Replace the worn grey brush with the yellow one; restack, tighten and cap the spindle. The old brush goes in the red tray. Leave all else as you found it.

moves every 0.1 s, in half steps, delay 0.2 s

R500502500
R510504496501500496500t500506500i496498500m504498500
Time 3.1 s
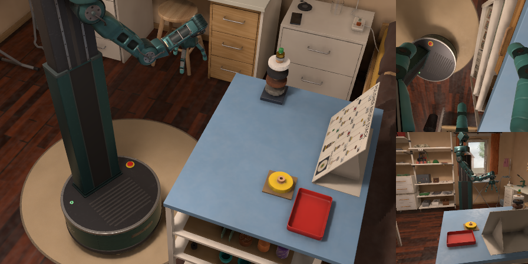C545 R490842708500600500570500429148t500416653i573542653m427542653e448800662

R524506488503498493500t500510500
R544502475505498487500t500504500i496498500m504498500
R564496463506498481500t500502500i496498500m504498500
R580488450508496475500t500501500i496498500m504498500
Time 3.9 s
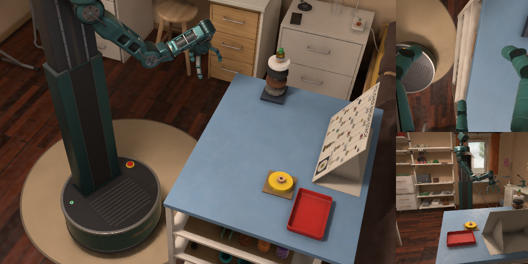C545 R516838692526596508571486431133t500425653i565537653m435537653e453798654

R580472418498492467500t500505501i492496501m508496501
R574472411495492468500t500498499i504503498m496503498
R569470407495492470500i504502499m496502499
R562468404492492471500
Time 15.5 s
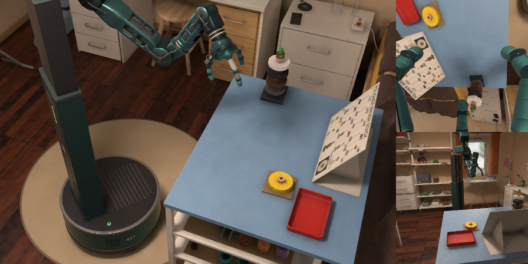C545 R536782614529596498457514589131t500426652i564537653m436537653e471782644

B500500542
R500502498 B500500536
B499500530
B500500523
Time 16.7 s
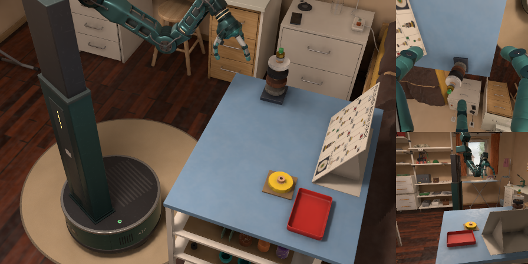C545 R542782641529596503443515581131t500426652i564537653m436537653e475782658

R506504500 B543497435
B547497429
B550497427
B551496425
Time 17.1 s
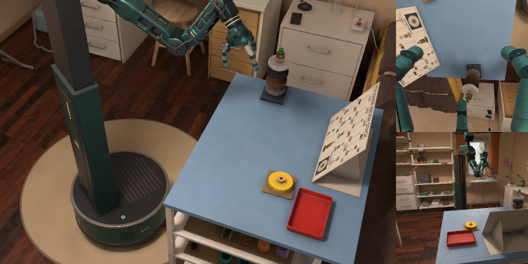C545 R550782627529596499456515589131t500426652i564537653m436537653e486782654

B549496426
B546497432
B541497440
B536498447
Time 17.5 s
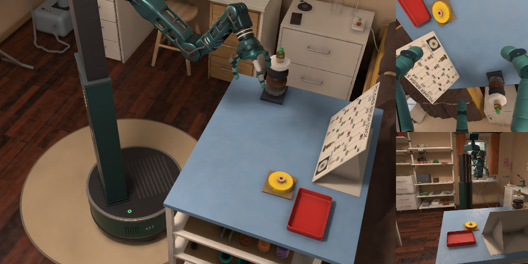C545 R559782601528596491480514597131t500426652i564537653m436537653e505782642

B529498459
R497500502 B521499470
B511499484
R498500504
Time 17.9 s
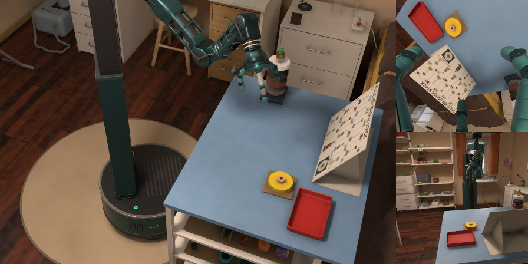C545 R561783586526596488494514599131t500426652i564537653m436537653e512782636

hold
R494500502
hold
hold
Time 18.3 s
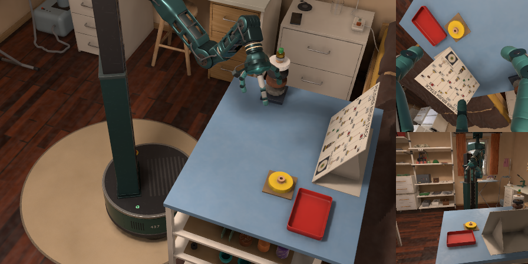C545 R562782584526596487496514599131t500426652i564537653m436537653e513782635

hold
hold
hold
B500500500
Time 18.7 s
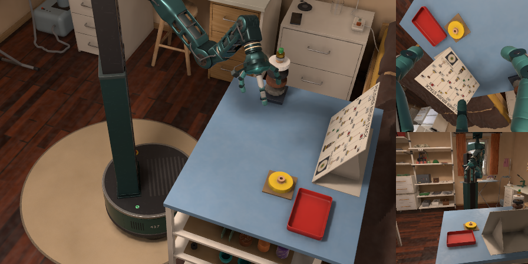C545 R562783584526596487496514599131t500426652i564537653m436537653e513782635

R500506500
R500512500e503504498
R501522502e505514497
R500530500e505522497
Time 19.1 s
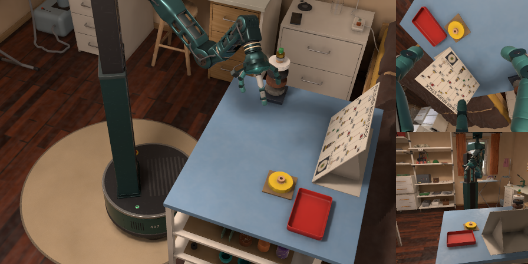C545 R561783584526596487496514599131t500426652i564537653m436537653e513783635

R500536500e505528497
R500542500e503534498
R500550500e502540499
R500554500e500542500
